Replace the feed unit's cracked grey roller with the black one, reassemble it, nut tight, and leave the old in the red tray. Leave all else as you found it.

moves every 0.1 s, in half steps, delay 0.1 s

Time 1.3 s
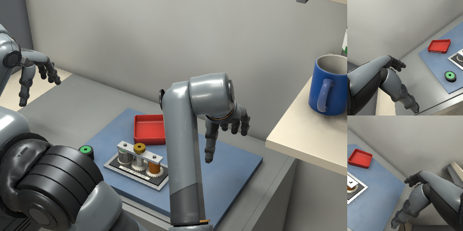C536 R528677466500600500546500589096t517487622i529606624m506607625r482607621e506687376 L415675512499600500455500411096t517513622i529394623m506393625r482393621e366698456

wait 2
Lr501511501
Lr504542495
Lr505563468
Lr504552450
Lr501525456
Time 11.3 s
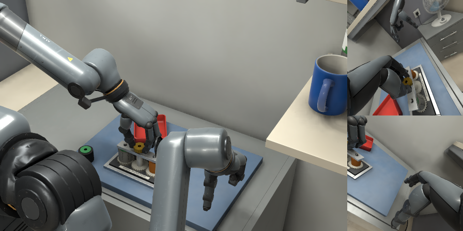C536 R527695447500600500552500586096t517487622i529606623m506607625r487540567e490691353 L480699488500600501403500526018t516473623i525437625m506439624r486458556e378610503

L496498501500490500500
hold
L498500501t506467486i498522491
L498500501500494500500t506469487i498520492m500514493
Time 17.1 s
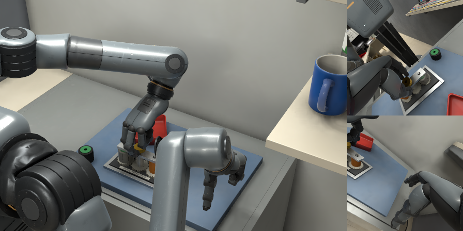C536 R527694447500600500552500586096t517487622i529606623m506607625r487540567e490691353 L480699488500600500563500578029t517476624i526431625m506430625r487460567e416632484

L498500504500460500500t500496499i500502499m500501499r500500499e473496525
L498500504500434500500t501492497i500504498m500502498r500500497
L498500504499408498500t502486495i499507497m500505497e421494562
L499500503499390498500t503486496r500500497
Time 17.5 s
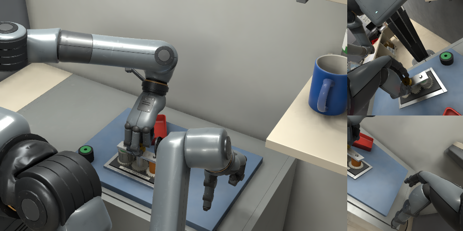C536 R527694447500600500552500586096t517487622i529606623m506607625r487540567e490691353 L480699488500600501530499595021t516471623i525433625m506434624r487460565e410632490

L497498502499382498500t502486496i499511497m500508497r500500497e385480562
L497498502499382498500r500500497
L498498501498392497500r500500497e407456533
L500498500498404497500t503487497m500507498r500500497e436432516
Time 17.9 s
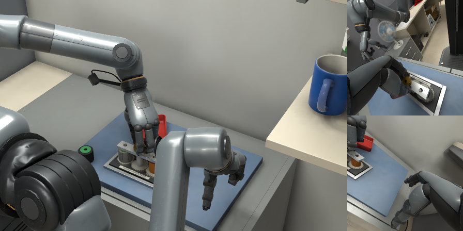C536 R527694447500600500551500586096t517487622i529606623m506607625r487540567e490691353 L479699488499600501448499585020t516470623i525433625m506434624r487460561e388628502

L501498502499416498500
L499496503499438498500t503486496m500506498r500499498e488424493
L499498503501460497500
L499498503501466497500
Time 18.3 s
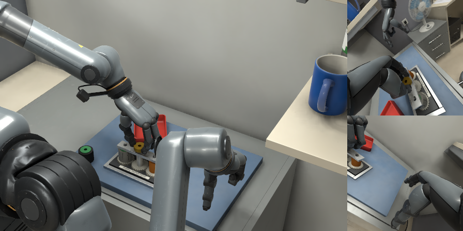C536 R527694447500600500552500586096t517487622i529606623m506607625r487540567e490691353 L479699488500600500411499545020t517471623i525433625m506435624r487459558e379613503

L498498501499468498500t502489497i499508498m500504498r500499498
L498498501500468500500t502491498m500504499e522442476
L500498500500468500500t502489497i499509498m500505498r500499499e507472488
L498500497498466501500t502487496i499510497
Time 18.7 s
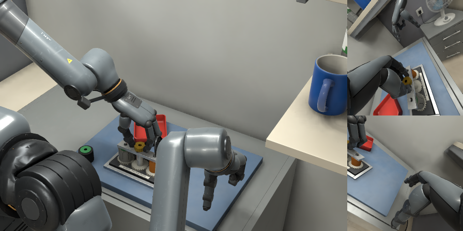C536 R527694447500600500552500586096t517487622i529606623m506607625r487540567e490691353 L479699488500600501403500523020t517471623i525433625m506435624r487458557e383600499

L496502498498450501500t502488497i499509498r500499500
L498500501500430500500t501491498i499507498m500503499
L500500500501416497500t502489497i499508498m500504498e479572519
L500500500501402497500t502488496i499510497m500505498
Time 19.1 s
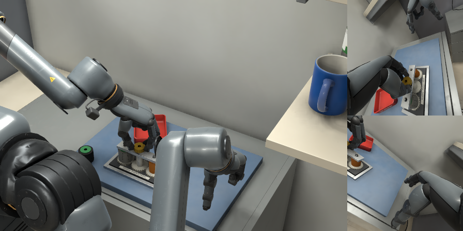C536 R527694447500600500552500586096t517487622i529606623m506607625r487540567e490691353 L479699488499600500402499480020t517471623i525433625m506435624r486457556e376611504

L501500502500390500500t502486496i499511497m500506498e547538495
Re496498498 L503500501500382500500
L501498502500380500500
L501500502502382499500t502485496
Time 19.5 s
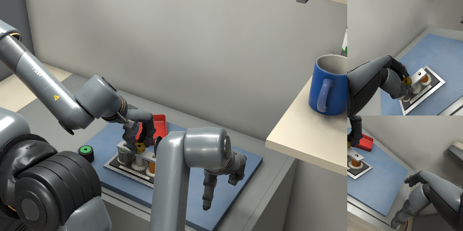C536 R527694447500600500552500586096t517487622i529606623m506607625r487540567e490692353 L480699488500600500449500414020t517471623i525434625m506436624r486457556e385620503

L500500500501386502500e589534460
L500498500501406502500
L500498500501432502500
L498498501500466500500
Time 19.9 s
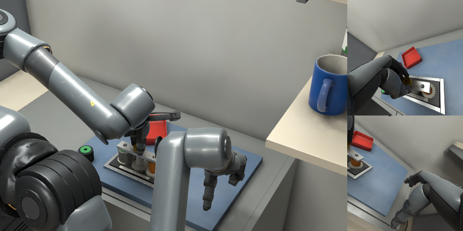C536 R528695447500600500552500586096t517487622i529606623m506607625r487540567e490691353 L480699488500600500523500403020t516471623i525434625m506436624r486457556e402627496

L498498501500490500500t503487497i499508498m500503499
Lt503490497i499506498m500502499
Lt503488497i499507498m500503499
Lt502492498i500505499m500502499
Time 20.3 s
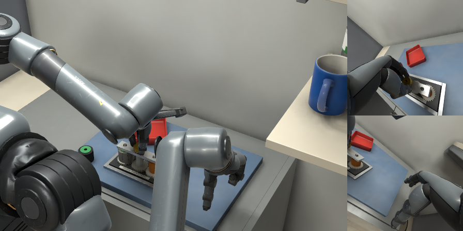C536 R527694447500600500552500586096t517487622i529606623m506607625r487540567e490691353 L480698488500600500532500405020t517472623i525434625m506436624r486457556e405629494

L498500501500506500500t500497500i500502500m500501500
L498498501500516500500t500501500i500499500m500499500
L500498500500542500500t500501500i500499500
L500498500500570500500t500501500i500498500m500498500e456472527
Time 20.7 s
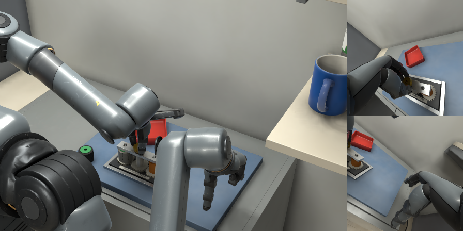C536 R527694447500600500552500586096t517487622i529606623m506607625r487540567e490691353 L480698488500600500523500403023t517473624i525433625m506435624r486457556e404629494

L498496501500594500500t500502500i500498500m500497500
L498496501500608500500t499503500i500497500m500497500e416462537
L497498499500616500500
L497498499500618500500e415472523
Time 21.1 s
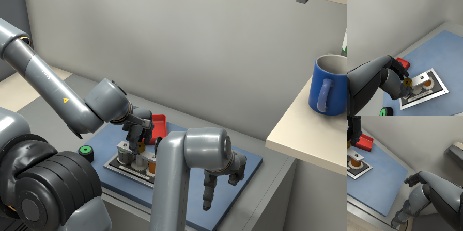C536 R527694447500600500551500586096t517487622i529606623m506607625r487540567e490692353 L480698488500600501452500412029t517476624i526430625m506432624r486457556e391622501

L497500499498618501500m500499500r500502504
L498500501499612498500m500499500r500501505e450458504
L499500503499582498500r500501505
L502496503499550498500t501500500m500499500r500501506
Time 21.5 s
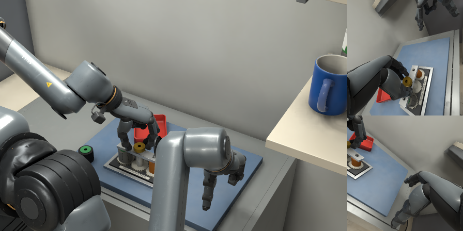C536 R527694447500600500551500586096t517487622i529606623m506607625r487540567e490691353 L479698488500600501403500478030t516477624i526429625m506430624r487458560e376614504

L501498502497536499500
L500500500498530501500r500501504
L500498500500530500500
L500498500500532500500
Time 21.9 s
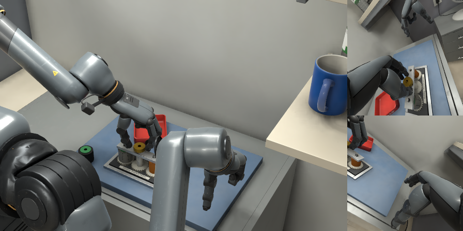C536 R527694447500600500552500586096t517487622i529606623m506607625r487540567e490691353 L479698488500600500400500505031t517477624i526429625m506430624r487460566e377607503

L502498503500532500500e533456478
L503498505502532499500
L500500500502536499500
L497502499500540500500e481568525
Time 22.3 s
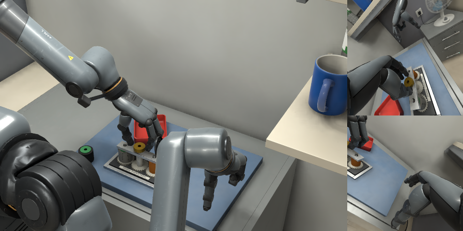C536 R528694447500600500552500586096t517487622i529606623m506607625r487540567e490691353 L480698488500600501405500530031t517477624i526429625m506430624r487460566e382600499

L496502501499540503500
L499500498501540502500
L501500497500540500500
L500500500501560502500e523560502
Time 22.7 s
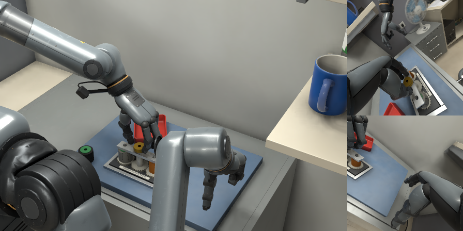C536 R527694447500600500552500586096t517487622i529606623m506607625r487540567e490691353 L479698488500600501418500557031t517477624i526429625m506430624r487460566e379614504

L501502502501590502500e557566491
L501502502500610500500
L502502499501618502500e606540458
L503502498501618502500
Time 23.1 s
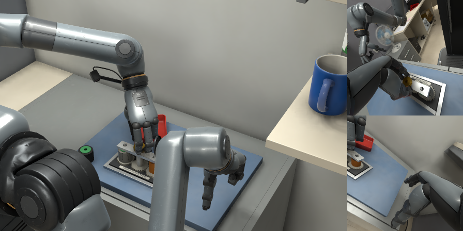C536 R527694447500600500552500586096t517487622i529606623m506607625r487540567e490691353 L479698489501600500473500596031t517477624i526429625m506430624r487460566e389627502

L503500498503618501500e616510429
L500502500504602502500
L500502500504578502500
L500502500504548502500
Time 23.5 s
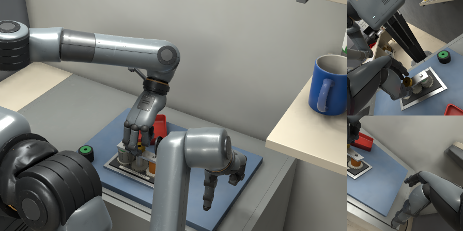C536 R528694447500600500552500586096t517487622i529606623m506607625r487540567e490691353 L480698488501600499551501586031t517477624i526429625m506430624r487460566e412631489

L499502503503520501500
L501500504503504501500
hold
Li500502500
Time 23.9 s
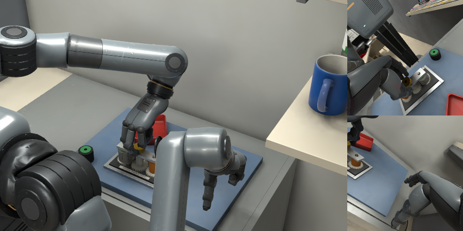C536 R527694447500600500552500586096t517487622i529606623m506607625r487540567e490691353 L480699489500600500563500578031t517477624i526429625m506430624r487460566e416632484

L500500500502496499500t500494500i499507500m500506500
L500500500500490500500t500488500i499512500m500511500
L499500503500468500500t500491500i500502499m500508500
L499500503500440500500t500499499i500502498m500499499e456494539
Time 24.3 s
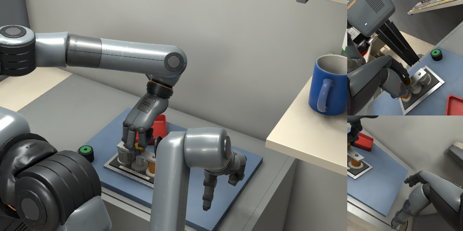C536 R527694447500600500552500586096t517487622i529606623m506607625r487540567e490691353 L480698488500600500558500581021t517472624i525434626m506435625r487460566e416632485

L499502503499416498500t501493496i500505497m500501497r500500497
L499500503499396498500t502487495i499510497m500504496e403490567
L499498503499384498500m500505498r500500497
L498498501499378498500t502487497i499511498m500506499r500500497e385468555
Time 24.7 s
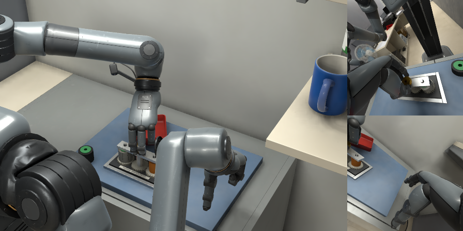C536 R527695447500600500551500586096t517487622i529606623m506607625r487540567e490691353 L480699489500600501495499600020t517470622i525433624m506434623r487460564e402630496

L498496501499386498500r500500497
L498498501498402497500r500500497e427440520
L501498502498412497500m500505498r500500497
L499498503499436498500
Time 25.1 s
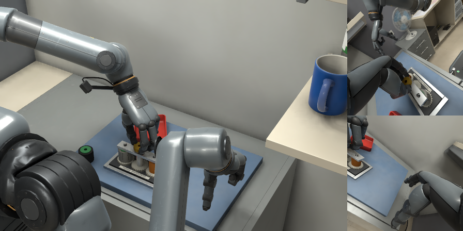C536 R527694447500600500552500586096t517487622i529606623m506607625r487540567e490691353 L479699488499600501425499566020t517471623i525433625m506435624r487460560e382621504

L498498501499460498500r500499498
L501498502501472497500
L501498502501476497500
L500498500500478500500r500499499
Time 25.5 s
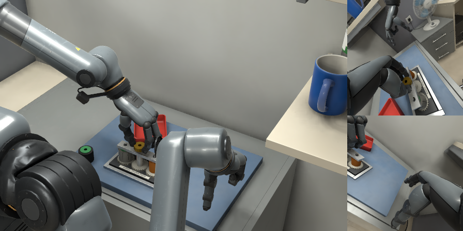C536 R527694447500600500552500586096t517487622i529606623m506607625r487540567e490691353 L479699488500600500408500540020t517471623i525433625m506435624r487459558e379609503

L502498499500478500500e527440475
L500498500502476499500
L499498498500478500500e518460481
L497500499498478501500e477522516
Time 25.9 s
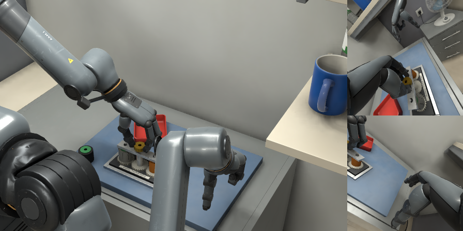C536 R527694447500600500551500586096t517487622i529606623m506607625r487540567e490691353 L479699488500600501403500524020t517471623i525434625m506435624r487458557e385596497

L498500501497472499500
L498500501500454500500
L498500501500432500500e460582529
L498500501502418499500
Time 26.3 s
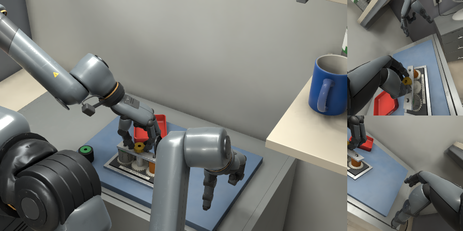C536 R527694447500600500552500586096t517487622i529606623m506607625r487540567e490691353 L479699488499600500400499495020t516471623i525434625m506435624r487458557e378606502

L500500500502402499500e516550506
L501500502499388498500
L501500502499382498500e574530484
L501500502500382500500
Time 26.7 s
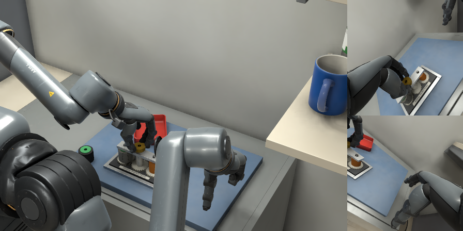C536 R527694447500600500552500586096t517487622i529606623m506607625r487540567e490691353 L480698488501600499431500428020t517471623i525434625m506435624r487458557e381618504

L503500501501380502500e593528467
L500500500501386502500
L500500500501408502500
L500500500501434502500t504486496i499509497m500504499r500499499e546522472
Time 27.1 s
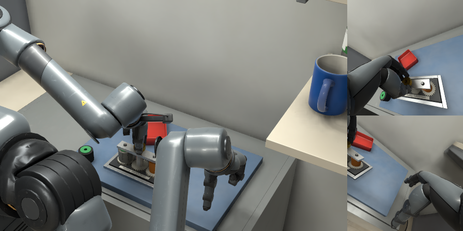C536 R527694447500600500552500586096t517487622i529606623m506607625r487540567e490691353 L480698488501600500510500401020t516471623i525434625m506435624r487458557e399625497

L498498501500464500500
hold
L500500500
hold
